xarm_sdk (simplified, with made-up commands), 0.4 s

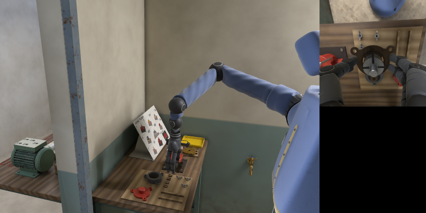R 680 -178 127, 0 0 -100, 1 100 0, 83, tips 0 -53 177, 15 52 178, -15 52 178. Base. Camera 295 1045 882, 35 -89 -30, -93 -37 1
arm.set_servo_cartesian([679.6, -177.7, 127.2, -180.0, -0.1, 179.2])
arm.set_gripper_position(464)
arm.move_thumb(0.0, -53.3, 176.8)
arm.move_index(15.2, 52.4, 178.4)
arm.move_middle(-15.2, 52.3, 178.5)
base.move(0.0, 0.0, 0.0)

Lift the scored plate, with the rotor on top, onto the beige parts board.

arm.set_servo_cartesian([655.7, -95.8, 86.3, -180.5, -0.2, 178.7])
arm.set_gripper_position(381)
arm.move_thumb(0.0, -34.5, 174.8)
arm.move_index(15.2, 37.5, 177.3)
arm.move_middle(-15.2, 36.3, 177.2)
base.move(0.0, 0.1, 0.0)
